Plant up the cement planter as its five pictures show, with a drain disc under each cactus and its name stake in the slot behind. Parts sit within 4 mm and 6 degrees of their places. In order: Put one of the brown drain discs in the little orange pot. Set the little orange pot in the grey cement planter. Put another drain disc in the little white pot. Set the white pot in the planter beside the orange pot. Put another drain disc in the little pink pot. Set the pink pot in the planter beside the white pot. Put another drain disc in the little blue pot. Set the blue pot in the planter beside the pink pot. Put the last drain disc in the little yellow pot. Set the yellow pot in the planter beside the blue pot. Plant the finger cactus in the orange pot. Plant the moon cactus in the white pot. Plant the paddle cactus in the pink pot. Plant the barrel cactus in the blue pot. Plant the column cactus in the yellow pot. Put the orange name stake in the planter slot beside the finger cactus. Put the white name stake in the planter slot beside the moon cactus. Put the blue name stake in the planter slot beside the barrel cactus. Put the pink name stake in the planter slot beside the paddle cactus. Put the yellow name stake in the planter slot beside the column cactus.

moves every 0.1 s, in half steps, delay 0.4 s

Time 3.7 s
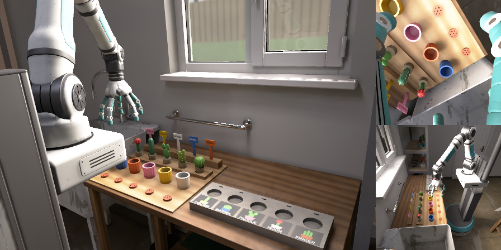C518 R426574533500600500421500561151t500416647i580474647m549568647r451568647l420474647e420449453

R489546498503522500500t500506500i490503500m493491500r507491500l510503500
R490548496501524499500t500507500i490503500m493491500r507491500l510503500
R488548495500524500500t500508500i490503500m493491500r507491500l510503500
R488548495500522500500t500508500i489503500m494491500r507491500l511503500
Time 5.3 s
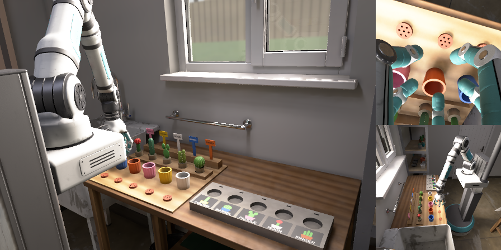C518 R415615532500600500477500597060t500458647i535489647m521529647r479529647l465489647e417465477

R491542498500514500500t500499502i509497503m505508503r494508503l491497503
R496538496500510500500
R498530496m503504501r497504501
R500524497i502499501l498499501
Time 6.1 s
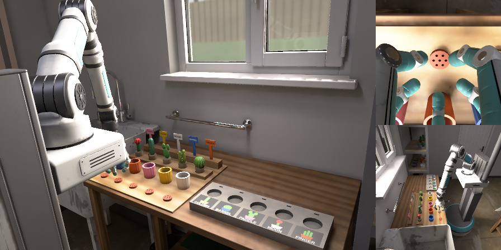C518 R412635532500600499500501600053t500465647i533489646m520528646r480528646l467489646e414479489

hold
hold
R501496496
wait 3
R500510500
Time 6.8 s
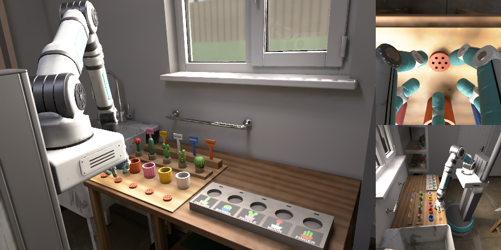C518 R412636532500600500499500600053t500465647i533489647m520528646r480528646l467489647e414480490

R500522500
R499530501503502500500
R499530501
R500528500500500500500
R500524497
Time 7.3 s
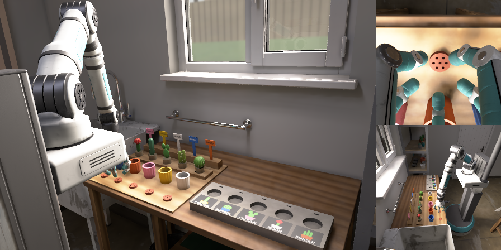C518 R412637532500600500499500600053t500465647i533489647m520528646r480528646l467489647e414481491

R500520497
R500516497
R503510497
hold
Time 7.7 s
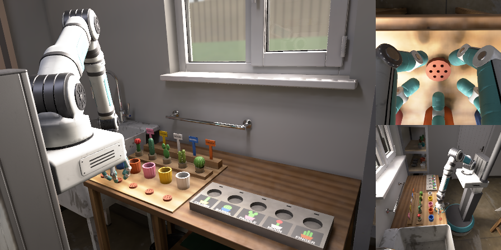C518 R412644532500600500500500600053t500465647i533489647m520528646r480528646l467489647e414486494

hold
hold
R500510497
Rt500501500l501501500
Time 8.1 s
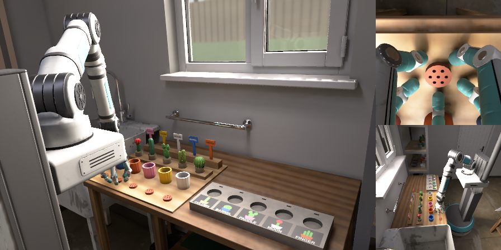C518 R412646532500600500500500600053t500465646i533489646m520528646r480528646l467489646e414489495

R501506496t500505500i496502500m498497500r502497500l504502500
R501500496
Rt500505500
R501500499t500505500i496501500m498497500r502497500l504501500
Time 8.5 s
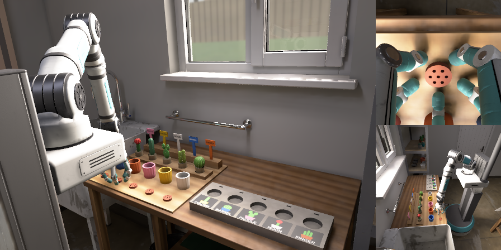C518 R412646532500600500500500600053t500465646i533489646m520528646r480528646l467489646e414489495

Rt500505500i496501500m498497500r502497500l504501500
Rt500505500i496501500m498497500r502497500l504501500
Rt500505500i496501500m497497500r502497500l504501500
Rt500505500i496501500m498497500r502497500l504501500
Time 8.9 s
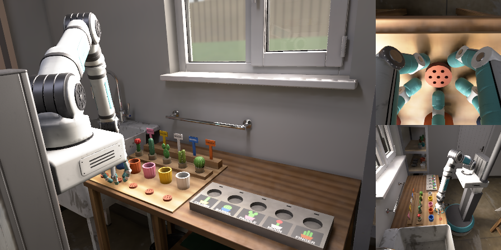C518 R412646532500600500500500600047t500469647i530490646m519526646r481526646l470490646e414488495

Rt500505500i496501500m498497500r502497500l504501500
Rt500505500i496501500m498496500r503497500l504501500
Rt500500499i496502500m501500500r503497500l504502500
Rt500499499i501500500r500501500l504502500
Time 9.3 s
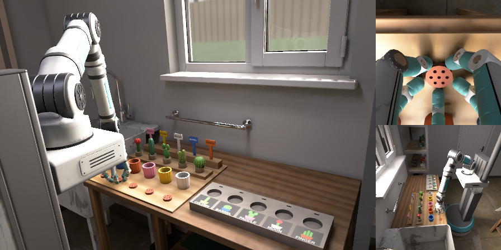C518 R412646532500600500500500600038t500475647i526491646m516523646r484523646l474492646e414488495

Rt500503499i498501499m499498499r501499499l501500499
Rt500507498i493502497m495494497r504495497l505502497
Rt500508497i491503496m494492496r505492496l507502496
Rt500507497
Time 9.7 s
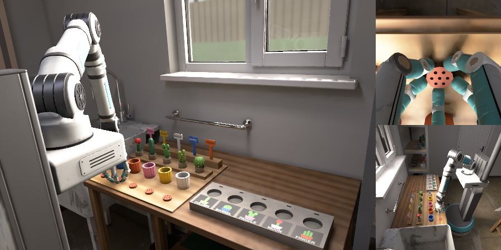C518 R412646532500600500500500600033t500477647i524492647m515521647r485520647l478493647e414488495

Rl507502497
R501490496
R501480496
R500466497
R501454499
R509440511
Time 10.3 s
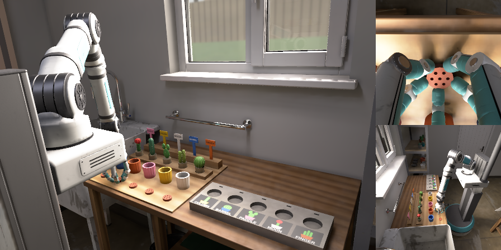C518 R412646532500600500500500600032t500479646i523493646m515521646r486520646l479493646e414488495

R521432525
R537448548
R551472566
R555488570
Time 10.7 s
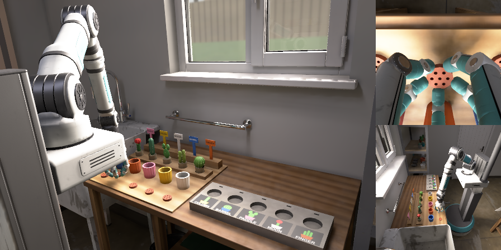C518 R412638533500600500500500600032t500479646i523493646m515521646r486520646l479493646e414483492

R552492564
R534506540
R516520518
R504516504
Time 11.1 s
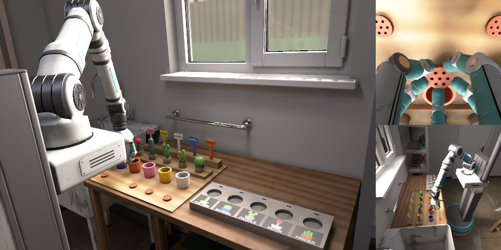C518 R421629545500600500500500600032t500479646i523493646m515521646r486520646l479493646e419479490

hold
R500498497
Rr506494497l506502497
Rt500505498i494502498m496494498r505495498l505502498
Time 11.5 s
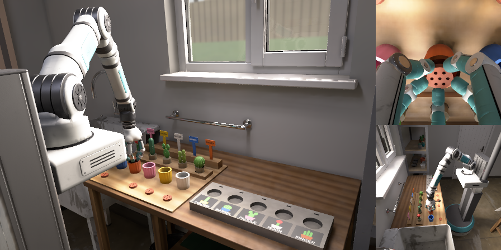C518 R427631553500600500500500600032t500479646i523493646m515521646r486520646l479493646e423485493

Rt500502499i498501499m498498499r502498499l502501499
Rt500499500i501500500m500501500r499500500l500499500
Rl499500500
Rt500499500m500501500r499501500l499500500
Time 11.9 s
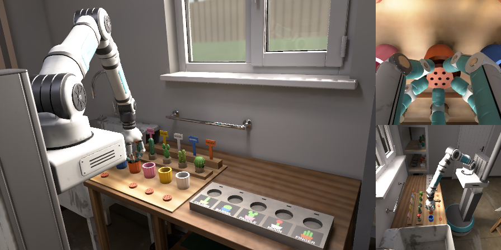C518 R427631553500600500500500600032t500479646i523493646m515521646r486520646l479493646e423486494

Rt500499500i501500500m501501500l499500500
Rt500497500i503499500m502502500r498502500l497499500
Rt500493500i506498500m504505500r497505500l494498500
Rt500490500i509497500m506507500r495508500l491497500
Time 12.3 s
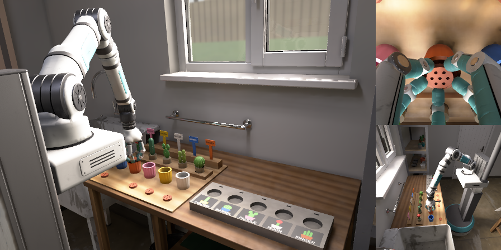C518 R427632553500600500500500600035t500477647i524492647m516522647r485521647l478493646e423486494

Rt500488500i511496500m507509500r493510500l489496500
Rt500488500i511496500m507510500r493510500l488496500
Rt500489500i510496500m506509500r493509500l489496500
Ri506498500m504505500r496505500l492497500
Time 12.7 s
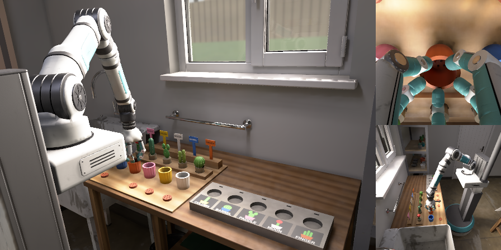C518 R427631553500600500500500600043t500472647i528491647m518525647r483524647l474492646e423486494

Rm501502500
R500500497m500499500
R500510500m499499500
R500522503
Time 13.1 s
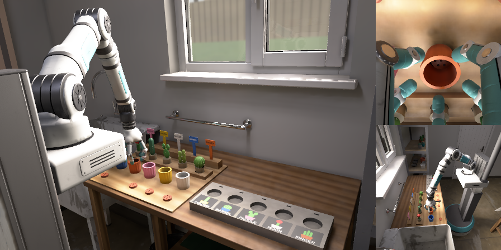C518 R427631553500600500500500600070t500458647i540487647m526536647r475535647l461487646e423486494

R500526500
R501522499
R500512497
hold
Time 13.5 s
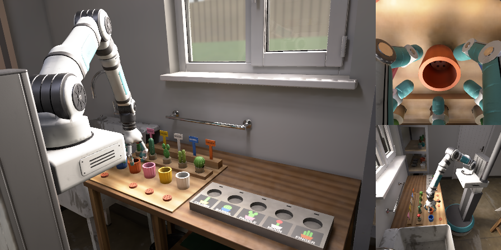C518 R427633553500600500500500600073t500456647i541487647m526536647r474536647l458486646e423487494

R500498497
hold
Rt500502500i499500500m499498500r501498500l501500500
Rt500505500i495502500m497495500r503496500l504502500
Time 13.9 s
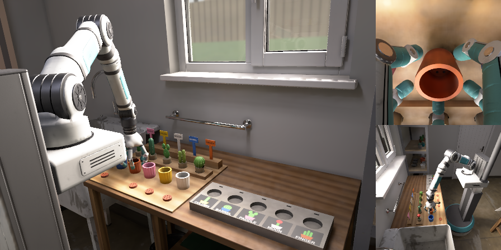C518 R427638554500600500500500600072t500456647i541487647m526536647r474536647l458486646e423490496

Rt500505500r503496500
Rt500505500i495502500m497496500r503496500l504502500
Rt500505500i495501500m497496500r503496500l504501500
Rt500505500i495501500m497496500r503496500l504501500
Rt500505500i495501500m497496500r503496500l504501500
Rt500505500i495502500m497496500r503496500l504501500
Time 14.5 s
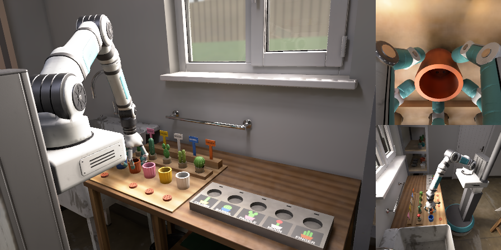C518 R427638554500600500500500600064t500461647i537488647m523532647r476533647l461488646e423490496

Rt500501500i500500499m499499500r501499500l504501501
Rt500500499i501500499l504501500
Rt500504499i496501499m498496499r503496499l502501500
Rt500509497i489503497m494491496r506491496l506502497
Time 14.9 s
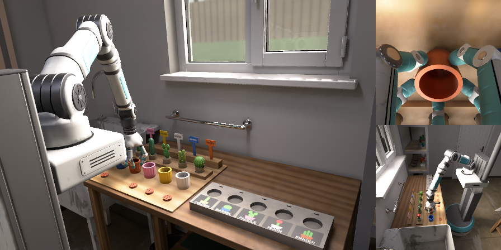C518 R427638554500600500500500600054t500465647i533489647m521528647r479529647l466489646e423490496

Rt500513496i483505495m490486494r509487494l512504495
Rt500513495i482506493m489485493r511485493l514505494
R501494499t500513495r511486493
R500476497
R501452496
R509426490
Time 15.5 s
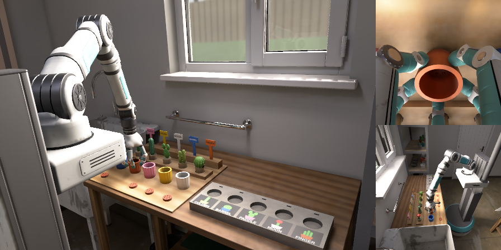C518 R427638554500600500500500600051t500467647i532490647m520527647r479527647l468490646e423490496

R521410484
R541418467
R560436452
R574462440
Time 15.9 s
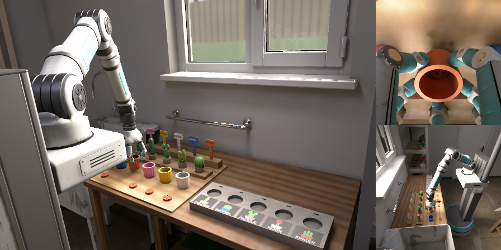C518 R427631553500600500500500600051t500467647i532490647m519527647r479527647l469490646e423487494

R581484436
R582498434
R584500436i483504493r512487493
R584502433
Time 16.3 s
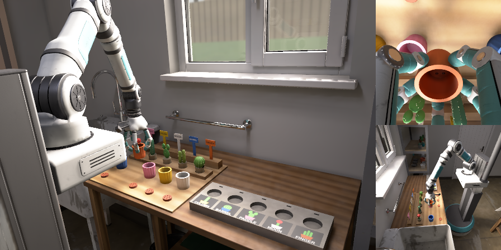C518 R438615546500600501500499600051t500467647i532490647m519527647r479527647l469490646e427473484

R584502433
R582502434
R582502434
R584502433
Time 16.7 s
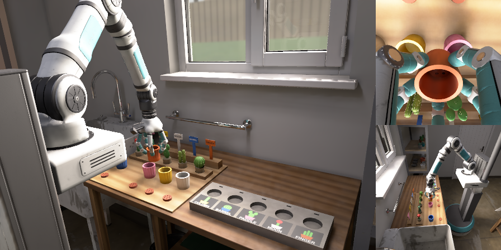C518 R457615532500600500500500600051t500467647i532490647m520527647r480527647l469490646e437468478

R584500433
R582500434
R582502434
R582502434
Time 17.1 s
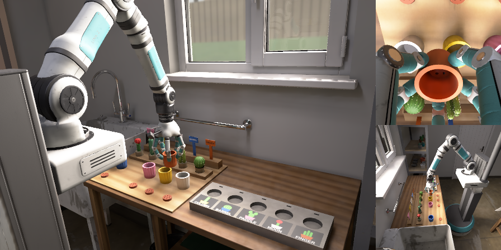C518 R475616518500600500500500600051t500467647i532490647m520527647r480527647l469490646e448466472

R584502436
R584502433
R584502433
R582500434
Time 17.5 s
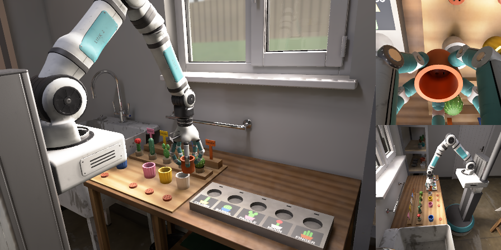C518 R494617504500600500500500600051t500467647i532490647m520527647r480527647l469490646e458467464

R581500436
R581502436
R582502434
R582502434r511487494l514504494
